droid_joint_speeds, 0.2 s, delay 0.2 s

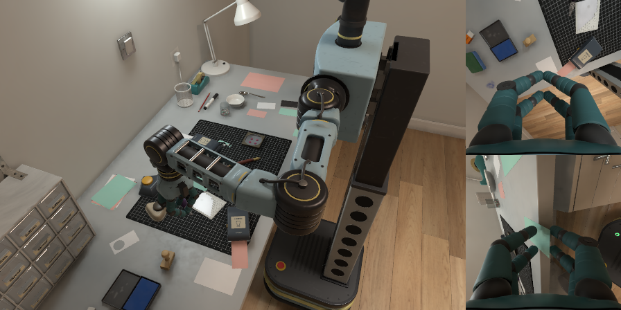R joints 6 59 -116 107 -68 -87 -44, 141 -264 754, 82 0 -57, -57 0 -82, 18, tips 18 -17 131, 19 17 131, -19 18 131, -19 -17 131. L joints 89 101 -86 114 -89 92 -102, 349 470 1046, 1 0 -100, -43 -90 0, 0, tips 18 6 130, 19 -7 131, -19 -6 130, -19 7 130. Torso joints 764. Camera -6 890 1740, 30 -65 -70, -92 -38 -4

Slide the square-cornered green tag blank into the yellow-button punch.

[0.00, 0.00, 0.00, 0.00, 0.00, 0.00, 0.00, 0.98, 0.000, 0.021, 0.000, 0.000, -0.017, 0.000, 0.000, -0.021, 0.000, 0.000, 0.017, 0.000, 0.00, 0.00, 0.00, 0.00, 0.00, 0.00, 0.00, 1.00, 0.000, 0.000, 0.000, 0.000, 0.000, 0.000, 0.000, 0.000, 0.000, 0.000, 0.000, 0.000, 0.000]
